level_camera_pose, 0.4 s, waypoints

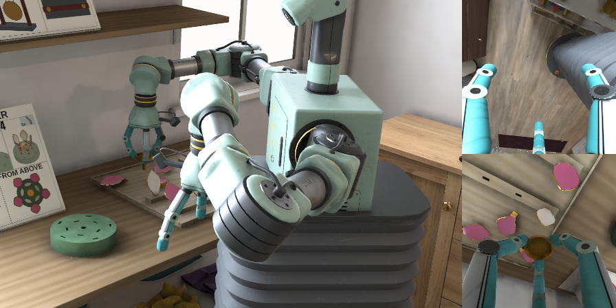R -200 735 1902, -1 100 1, -75 0 -66, 40, tips 0 -29 146, 24 14 146, -24 14 146. L -13 573 1129, 0 100 0, -10 0 99, 142, tips 0 82 147, 71 -41 147, -71 -41 147. Base. Camera 862, 2 35 94, 100 -6 0
R450684726499600501425500434040t500500500i500500500m500500500 L497643532500600500490500599142t500500500i500500500m500500500 B500500500

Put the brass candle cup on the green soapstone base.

R434683685500600500425500434026t500515494i481489491m519488491
